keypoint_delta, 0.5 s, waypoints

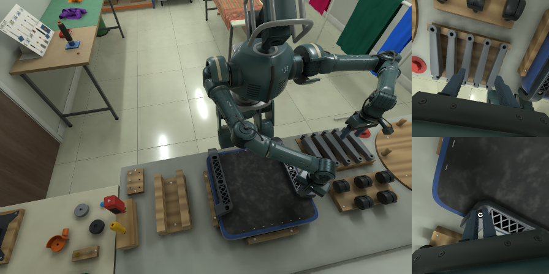R 390 851 308, 0 100 0, -78 0 63, 10. L 618 746 523, 0 100 0, -98 0 -19, 60. Base. Camera 968, -2 82 58, 100 3 0

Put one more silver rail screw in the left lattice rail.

R500500500510499491489499509 B500500500
